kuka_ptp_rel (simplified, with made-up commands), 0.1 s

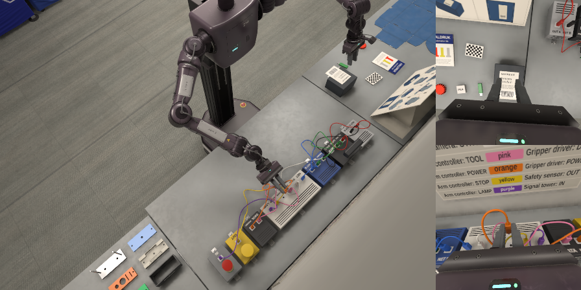R joints 67 56 -96 82 5 -27 -88, 725 -317 140, 91 0 -41, 0 -100 -1, 12. L joints 86 74 -80 96 -83 -6 -68, 515 410 213, 25 0 -97, 0 -100 0, 29. Torso joints 760. Base. Camera 944 -727 1438, -40 24 -88, 67 74 -10

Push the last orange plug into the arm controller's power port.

R: PTP_REL {A1 -0.08, A2 -1.12, A3 0.11, A4 -1.41, A5 -0.11, A6 0.29, A7 0.09}
R: GRIP(0.0)
L: PTP_REL {A1 -0.01, A2 -0.03, A3 -0.01, A4 -0.07, A5 0.01, A6 0.00, A7 -0.03}
